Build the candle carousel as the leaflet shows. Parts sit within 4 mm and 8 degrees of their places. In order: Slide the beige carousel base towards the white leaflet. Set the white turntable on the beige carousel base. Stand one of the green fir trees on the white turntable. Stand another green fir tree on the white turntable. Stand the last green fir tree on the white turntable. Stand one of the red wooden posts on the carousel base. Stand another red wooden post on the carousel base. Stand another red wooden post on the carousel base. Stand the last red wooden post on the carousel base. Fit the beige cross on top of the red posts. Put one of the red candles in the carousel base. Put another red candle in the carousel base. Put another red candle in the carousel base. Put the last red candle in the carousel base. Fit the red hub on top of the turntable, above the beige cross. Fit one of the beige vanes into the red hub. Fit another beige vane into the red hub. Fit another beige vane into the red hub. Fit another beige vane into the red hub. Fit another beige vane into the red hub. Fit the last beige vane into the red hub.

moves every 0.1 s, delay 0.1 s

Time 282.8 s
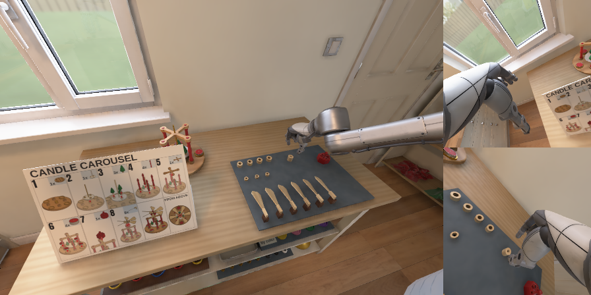C541 R581622392511599507465497593029t514520634i516582635m507547580r489544571e633528305 L366540307501600500543500410104t509510633i525388635m506387635r489387631e362510197

R554498509500522504500e508499488
R555499508500522504500
R554501507500522504500
R552502507501522504500
R544507505502519503500
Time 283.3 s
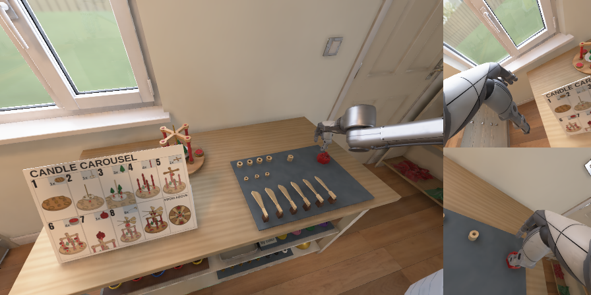C541 R611622397504600503506497600029t514520634i516582635m507547580r489544571e637529299 L366540307501600500543500410104t509510633i525388635m506387635r489387631e362510197

R533511503501514502500
R519512501501509501500
R508509500
R502504499
R500500498500500500500
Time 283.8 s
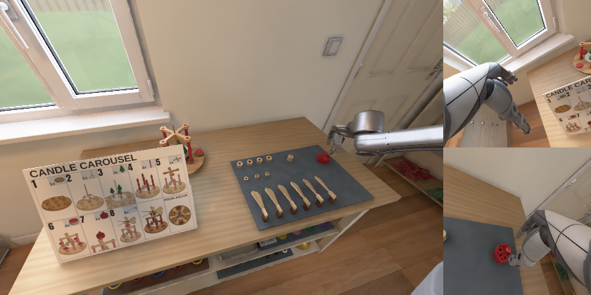C541 R623627399501600504525496597029t514520634i516582635m507547580r489544571e639533298 L366540307500600500543500410104t509510633i525388635m506387635r489387631e362510197

hold
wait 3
R499499499
R498499499
hold
hold
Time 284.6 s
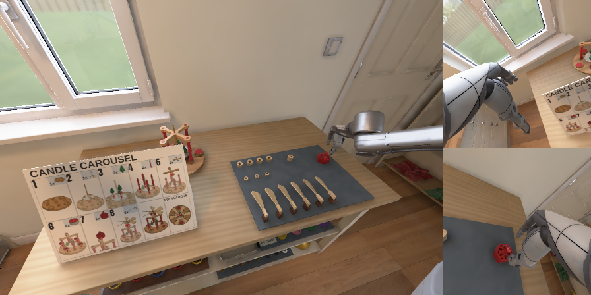C541 R623627399501600504525496597029t514520634i516582635m507547580r489544571e639533298 L366540307500600500543500410104t509510633i525388635m506387635r489387631e362510197

hold
R500502499t501503500i500497500
R500505499t501506500i500493500
R500509499t502509500i500490500
R500513499501501500500t500502500i500497500e497506507
R501514499t500507499i500493499m500500497r500500498
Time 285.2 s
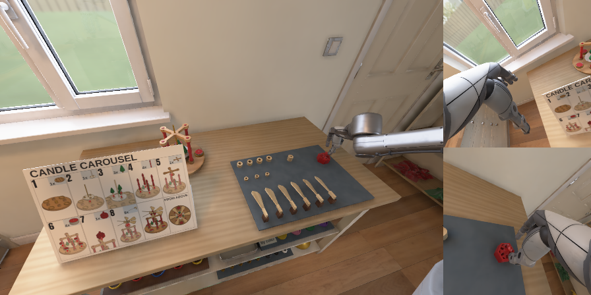C541 R623629399501600504525496597022t514524634i516577636m507547580r489544571e638534299 L366540307500600500543500410104t509510633i525388635m506387635r489387631e362510197

R500511499t500500501i500497500m500501500r500500501
R500507498t500503500m500500501r500500501
R500503499t500501500i500498500r500500501
Rt501507498i501492498m500500498r500500498
R500499499t500501500i500499500m500501500r499500500
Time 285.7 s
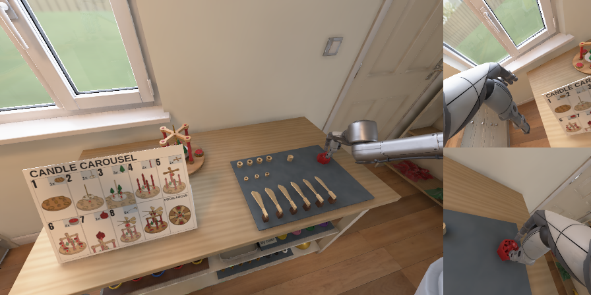C541 R623636399501600504526495596014t515529634i517571635m507547580r489543571e638537301 L366540307500600500543500410104t509510633i525388635m506387635r489387631e362510197

Ri499503501m500500501r500500501
Rr500500501
Ri500499500
Rt500504501i500494500
hold
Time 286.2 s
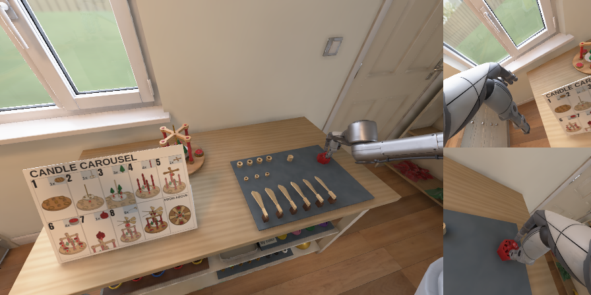C541 R623636399501600505526495596012t515530634i517570636m507547580r489543571e638537301 L366540307500600500543500410104t509510633i525388635m506387635r489387631e362510197

Rt501505500i501494500
Rt501507500i501493500
Ri501494500
Rt500502499i500497499
Rt501506497i501493497m500500499r500500499
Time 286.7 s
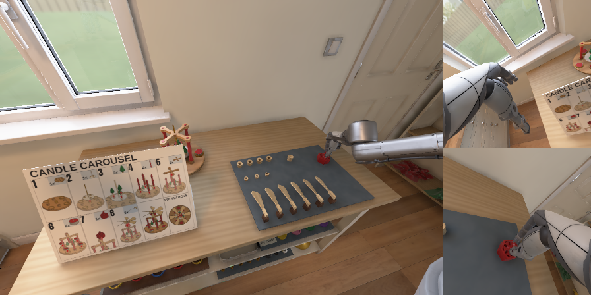C541 R623635399501600505526495596003t516536635i517563637m507547580r489543571e638537301 L366540307500600500543500410104t509510633i525388635m506387635r489387631e362510197

Rt501511496i502489496m500500496r500500497
Rt501513496i502488496r500500497
Rt501513496m500500496r500500497
R500496499t501512497m500500497r500500497
R500492499t501512497m500500497r500500497
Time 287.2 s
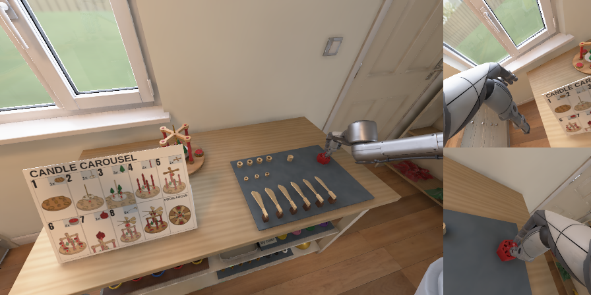C541 R623636399501600504526495596002t516537634i517562636m507547576r489544568e638537301 L366540307500600500543500410104t509510633i525388635m506387635r489387631e362510197

R499486499t501512497m500500497r500500497
R496480499500498500500t501512496m500500497r500501497
R490474499500495500500t501512496m500500497r500501497
R482470500500493500500t501512496m500500497r500501497
R471471500500490500500t501512497m500500497r500501498
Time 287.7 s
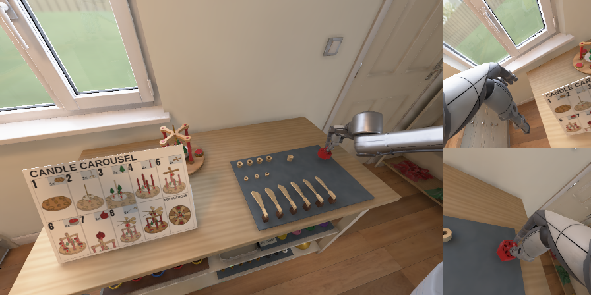C541 R620626399501600505521495598002t516537634i517562636m507547571r489545563e638533298 L366540307500600500543500410104t509510633i525388635m506387635r489387631e362510197

R462474501500487500500t501512497m500501498
R455477501500486500500t501512497m500501498r500502499e491487509
R449480501500486500500t501512496m500501499
R446483501500486500500t501512496
R446486500499487500500t501512496
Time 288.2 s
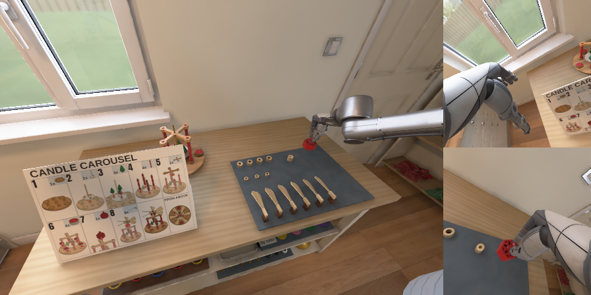C541 R597613400500600505497495600002t516537634i517562636m507549568r489547560e636526300 L366540307500600500543500410104t509510633i525388635m506387635r489387631e362510197

R446486500499487500500t501512496
R445485501500487500500t501512497e482491520
R445485501500488501500t501512497e480490521
R446486500500488501500t501512497e479492521
R446486500500487500500t501512496e477491521
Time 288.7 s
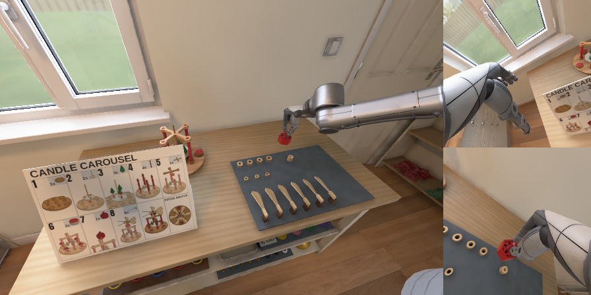C541 R567606400499600504473496596002t516537635i517562636m507549568r489547560e628522309 L366540307500600500543500410104t509510633i525388635m506387635r489387631e362510197

R446485501500488500500t501512496e474490522
R446485501500489501500t501512496e472490522
R446486500500489501500t501512496e470490521
R445486500500489500500t501512496e468491521
R445486500501490500500t501512496e466491521
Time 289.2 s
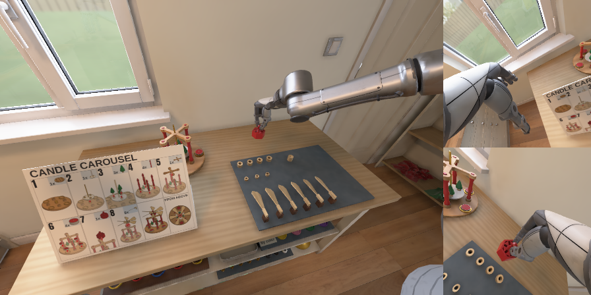C541 R537599400498600504453496588002t516537634i517562636m507549568r489547560e613516320 L366540307500600500543500410104t509510633i525388635m506387635r489387631e362510197

R446487500501491501500t501511497i502488496e465491519
R447487500500491501500t501511497
R447487500500491500500t501512497
R446486500500490500500t501512496
R446486500500490501500t501512496e456492513
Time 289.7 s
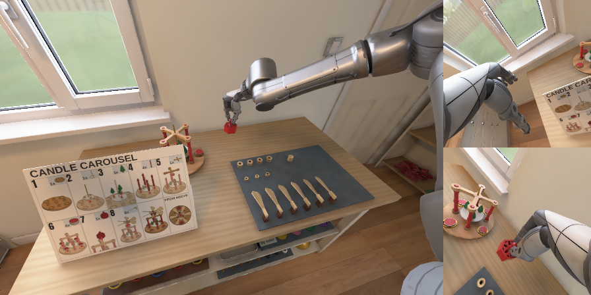C541 R506592400498600503438496578003t516537634i518562636m507549568r489547560e594511330 L366540307500600500543500410104t509510633i525388635m506387635r489387631e362510197

R446486500501491501500t501512496e455493511
R447486500501491500500t501512497
R447486500501490500500t501512497
R447487500500491501500t501512497
R448488500500491501500t501512496e457510509
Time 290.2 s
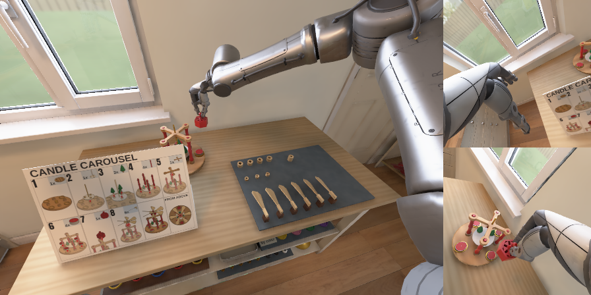C541 R479585400497600503425496566003t516537634i518562636m507549568r489547560e570508335 L366540307501600500543500410104t509510633i525388635m506387635r489387631e363510197

R451490499501491500500t501512496
R456494499501492500500t501512496
R466499499501494501500t501512496
R476502499501496501500t501512497
R487502499t501512497
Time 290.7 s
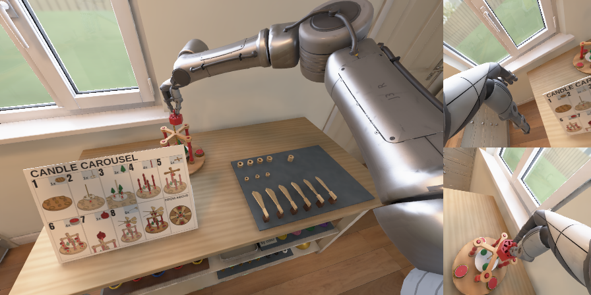C541 R452583400496600502416496553002t516537634i518562636m507549568r489547560e550515339 L367541307501600500543500410104t509510633i525388635m506387635r489387631e363510197

R496503499500499500500t501512497
R500502498t501512496
R501500499500500501500t501512496
Rt501512496
Rt501512496
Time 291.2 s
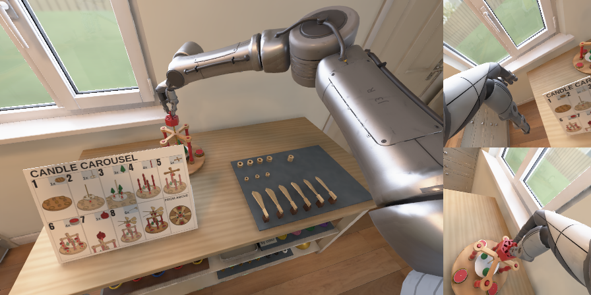C541 R449584400496600502415495552002t516537634i518562636m507549568r489547560e547518339 L367540307501600500543500410104t509510633i525388635m506387635r489387631e363510197

Rt501512496
Rt501512497
R503499498t501512497
Rt501512497
Rt501512496
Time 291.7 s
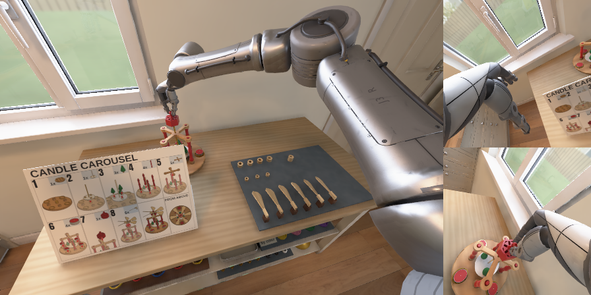C541 R450584400496600502415495552003t516537635i518562636m507549568r489547560e547518339 L367541307501600500543500410104t509510633i525388635m506387635r489387631e363510197

Rt501512496
Rt501512496
Rt501512496
R502499499t501512496
R502500498t501512497
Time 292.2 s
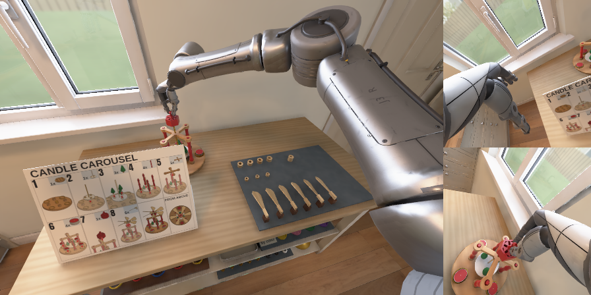C541 R450584400496600502415495552002t516537634i518562636m507549568r489547560e547518339 L367541307501600500543500410104t509510633i525388635m506387635r489387631e363510197

R502502498500501500500t501512497e494498499
R502504498500502500500t501512497e495499499
R501505498t501512496
R501507498t501512496
R501508498t501512496
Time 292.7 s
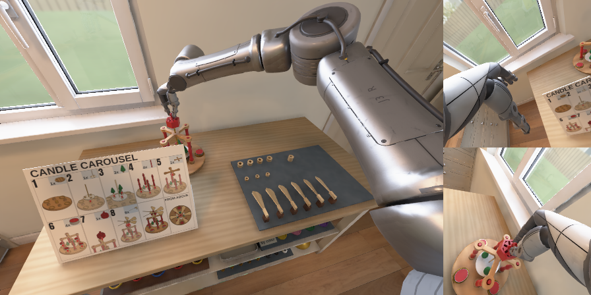C541 R450586400496600502416496554002t516537634i518562636m507549568r489547560e547517339 L367540307501600500543500410104t509510633i525388635m506387635r489387631e363510197

R502507498t501512496
R502505499t501512496
R502503499501501500500t501512497
R501501499t501512497
Rt501512497
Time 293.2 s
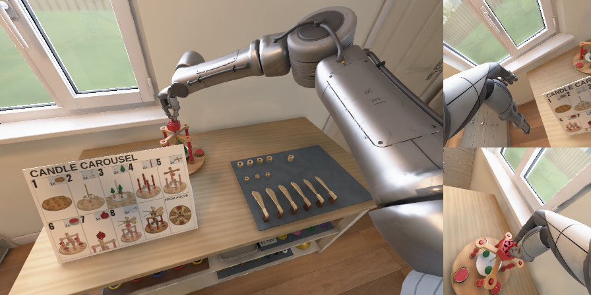C541 R450590399496600503416495554003t516537634i518562636m507549568r489547560e547518339 L367540307501600500543500410104t509510633i525388635m506387635r489387631e363510197

Rt501512496
Rt501512496
Rt501512496
Rt501506498i501494498
Rt500500501i500499500
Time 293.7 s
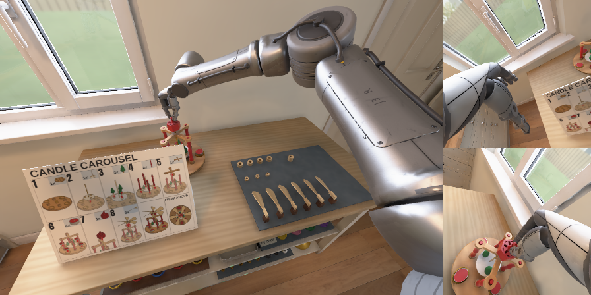C541 R450590399496600503416495554003t516537634i518562636m507549568r489547560e546518339 L367540307501600500543500410104t509510633i525388635m506387635r489387631e363510197

Rt500499500i500501500
hold
Rt500500499i500501499
Rt500499500i500501500
Rt499496500i499505500m500500501
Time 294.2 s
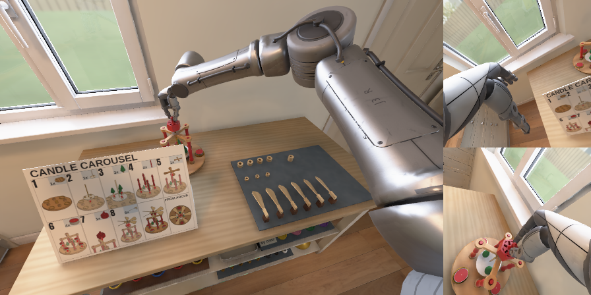C541 R450590399496600503416495554005t516535635i518564636m507549568r489547560e546518339 L367540307501600500543500410104t509510633i525388635m506387635r489387631e363510197

Rt499495500i499507500m500501504r500498505
Rt500497500m500500505
Ri499502500m500499505r500499506
Rm500496506r500499506
Rm500498505
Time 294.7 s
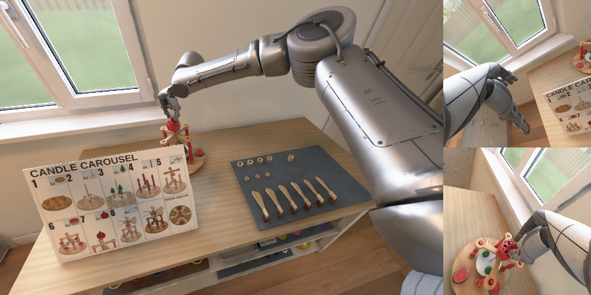C541 R450590399496600503416495554013t515530635i517571636m507548573r489545566e546518339 L367540307501600500543500410104t509510633i525388635m506387635r489387631e363510197

R502498499m500499504r500499503
R502494498t500501500
R501486498m499501502
R501478498r500500501
R504477497499499500500
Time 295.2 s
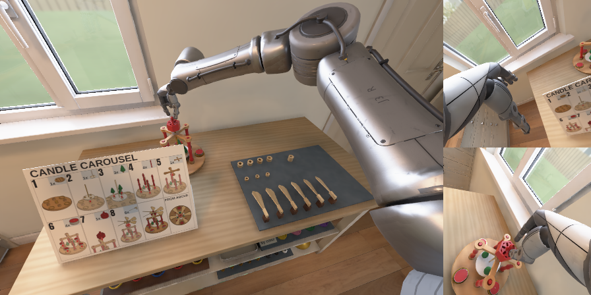C541 R450586399496600503416495554011t515531635i516570636m507546579r489544571e547517339 L367540307501600500543500410104t509510633i525388635m506387635r489387631e363510197

R509479493499497500500m500501501e508493498
R517489486499495501500e519493499
R527500479498492502500e532497500
R535511473497490502500
R538517470497489501500
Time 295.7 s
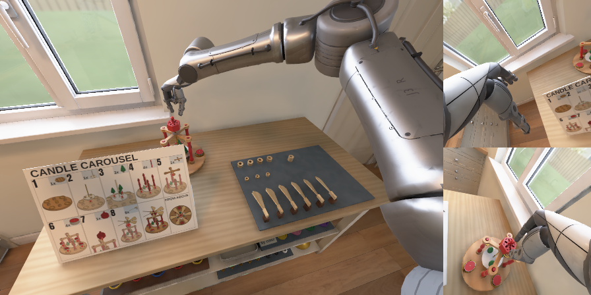C541 R459581393494600500411495546011t515531635i516570636m507547580r489544571e557512338 L367540307501600500543500410104t509510633i525388635m506387635r489387631e363510197

R539520468496489501500
R539521467496489501500
R539520467496489501500e541515496
R540520467496489501500e539516495
R540521468495489501500e538519494
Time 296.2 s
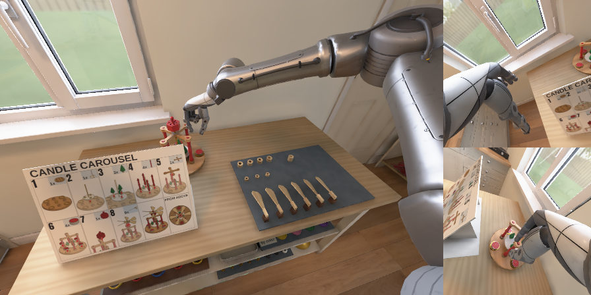C541 R479591376493600494404495528011t515531635i516570636m507547580r489544571e581517337 L366540307501600500543500410104t509510633i525388635m506387635r489387631e363510197

R539521468495488500500
R539522468496488500500
R539521468496489500500
R539521467496490500500e532517487
R539521466496490500500e529515486
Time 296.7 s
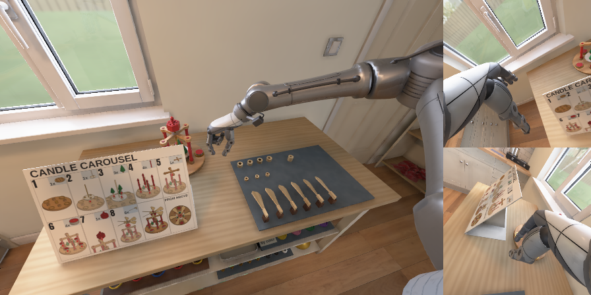C541 R500603359494599486400495508011t515531635i516570636m507547580r489544571e602526331 L366540307501600500543500410104t509510633i525388635m506387635r489387631e362510197

R538521467496490500500e528515485
R538521467496490500500e527514484
R538521467496491499500
R538521468496491499500
R538523468496490499500
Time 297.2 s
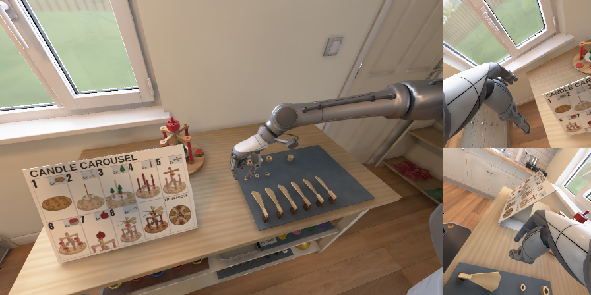C541 R521614342497598480401495490011t515531635i516570636m507547580r489544571e618533322 L366540307501600500543500410104t509510633i525388635m506387635r489387631e362510197

R537525470497490499500
R533527474497492499500e514511488
R526527481497493499500e508512494
R518523487498495499500e502511499
R510516493
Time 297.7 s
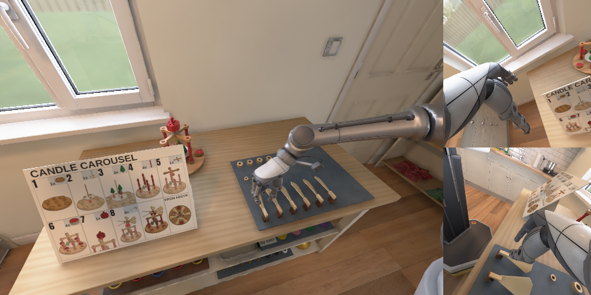C541 R538628329502597475403495475011t515531635i516570636m507547580r489544571e628539315 L366540307501600500543500410104t509510633i525388635m506387635r489387631e362510197

R504508497499499500500
hold
hold
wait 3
R500500500
hold
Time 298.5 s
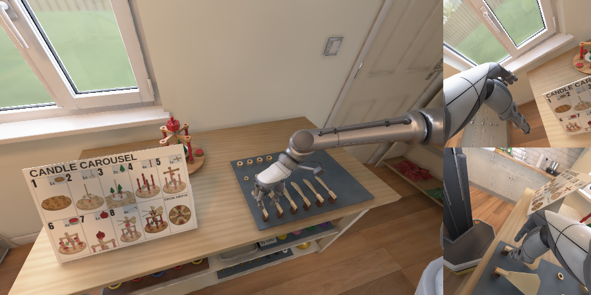C541 R539631328502596474404495474011t515531635i516570636m507547580r489544571e628541314 L366540307501600500543500410104t509510633i525388635m506387635r489387631e362510197

R500500499
hold
hold
R500502499t500503500i500497500
R500505499t501505499i501495499r500500499
R500509498t500502500i500498500r500499500
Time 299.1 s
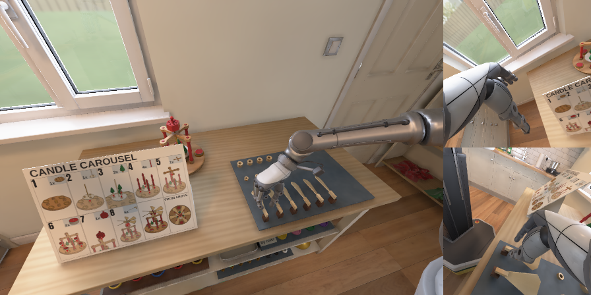C541 R539632328502596474404495474009t516533635i516569636m507547580r489544571e628542315 L366540307501600500543500410104t509510633i525388635m506387635r489387631e362510197

R499513498
R500513498501500500500
R500511498
R500507498r500501500
R501504499
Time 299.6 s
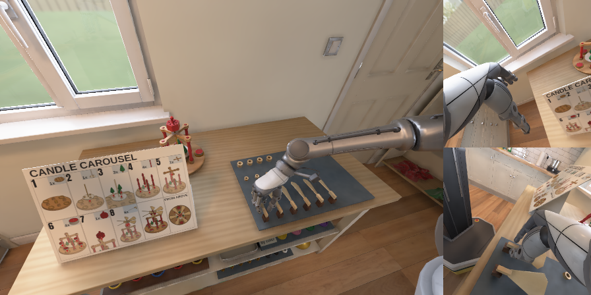C541 R539638327502597474404495474008t516534635i516568636m507547580r489543571e627545316 L366540307501600500543500410104t509510633i525388635m506387635r489387631e362510197

hold
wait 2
Rt501504500i501495500
Rt501506500i501493500
Rt501506500i501493500
Rt501505500i501493500
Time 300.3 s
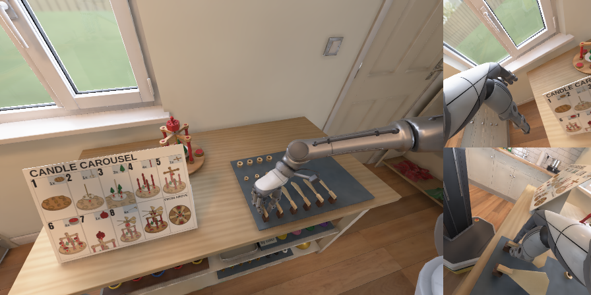C541 R539639327502597474404495474003t516537635i517564636m507547580r489544571e627546316 L366540307501600500543500410104t509510633i525388635m506387635r489387631e362510197

hold
Rt501505498i501493497m500500499r500500499
Rt501510496i502489495m500500497r500500497
Rt501514495i502486494m500500496r500500497
R500497499t501513496i502487495r500500497
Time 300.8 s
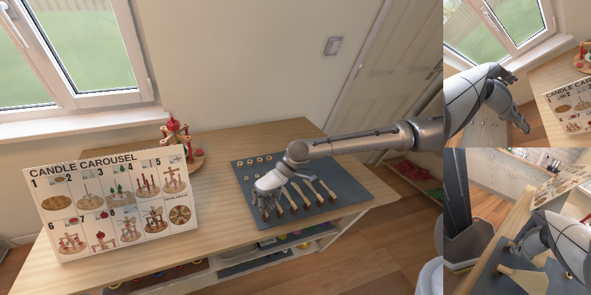C541 R539639327502597474404495474000t517540634i518560636m507547579r489544570e627546316 L366540307501600500543500410104t509510633i525388635m506387635r489387631e362510197

R500494499t501513496m500500497r500500497
R500487499t501513496m500500497r500500497
R500479499t501512496m500500497r500500497
R499473501t501512496m500500497r500501497e501484497
R495469504500502500500t501512496m500500497r500501497
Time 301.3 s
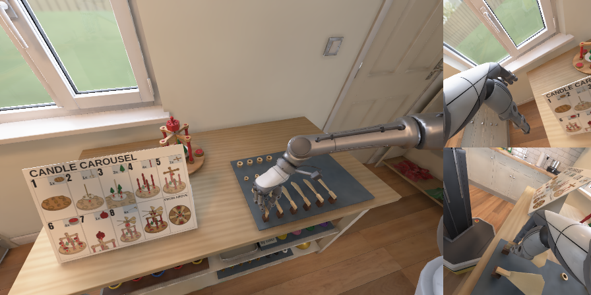C541 R539634327502597475404495474000t517541634i518560636m507548574r489544565e628543315 L366540307501600500543500410104t509510633i525388635m506387635r489387631e362510197

R488467510500504500500t501512496m500500497r500501497
R481468517500506500500t501512496m500500497
R474470524500508500500t501512496m500501497r500501498
R469473528500509500500t501512496e481489517
R466475530500510500500t501512496r500501499e476489520
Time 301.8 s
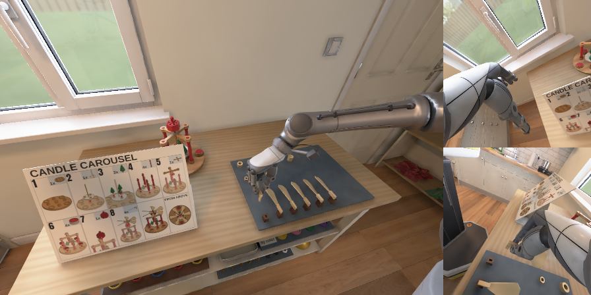C541 R530617335500597475402496483000t517541634i518560636m507548569r489545561e625536317 L366540307500600500543500410104t509510633i525388635m506387635r489387631e362510197

R465476530500510501500t501512496e476491519
R465477530501510501500t501512496e474492519
R465478531501510500500t501512496e473491518
R465479531501510500500t501512496e471492518
R465481532501510501500t501512496e470493517
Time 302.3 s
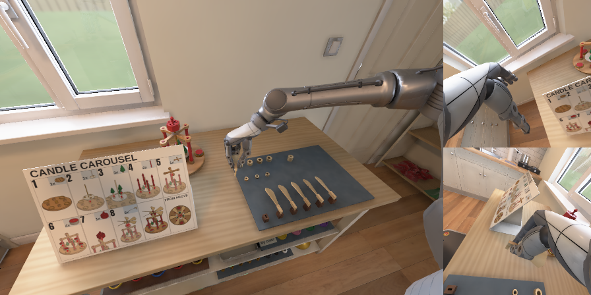C541 R510604352496597475400496501000t517541634i518560636m507549568r489546560e611530327 L366540307500600500543500410104t509510633i525388635m506387635r489387631e362510197

R465482534502509501500t501512496e468494517
R465484535502509500500t501512496e466494516
R465485535501510500500t501512496e464495515
R466486534501510501500t501512496e463496514
R466485535502510501500t501512496
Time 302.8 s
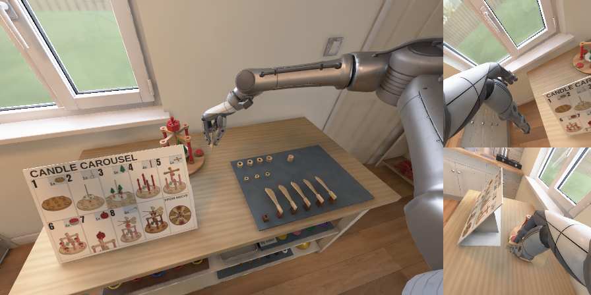C541 R490595370492597476402496519000t517541634i518560636m507549568r489546560e592526336 L366540307500600500543500410104t509510633i525388635m506387635r489387631e362510197

R466485535502510500500t501512496
R465485535502510500500t501512496
R465486535502510500500t501512496e455500509
R466486535502510500500t501512496e452500507
R466486535502509500500t501512496e448503505
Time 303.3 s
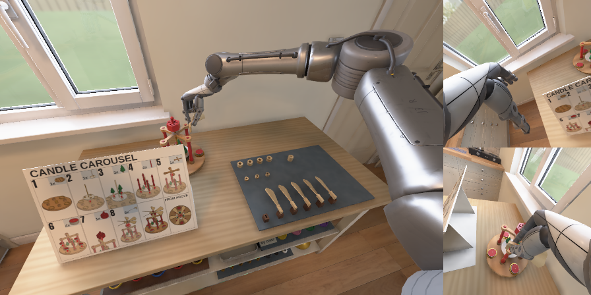C541 R470587389487597479407496536000t517541634i518560636m507549568r489546560e570525341 L366540307500600500543500410104t509510633i525388635m506387635r489387631e363510197

R470491531501509500500t501512496
R475497525501508500500t501512496
R484502517502505500500t501512496
R493505509t501512496
R499505503501501501500t501512496
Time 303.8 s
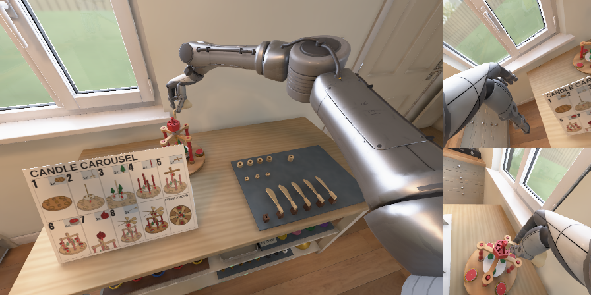C541 R454583404485597482413496549000t517541634i518560636m507549568r489546560e548528342 L367540307501600500543500410104t509510633i525388635m506387635r489387631e363510197

R501502500501501501500t501512496
Rt501512496
Rt501512496
Rt501512496
Rt501512496
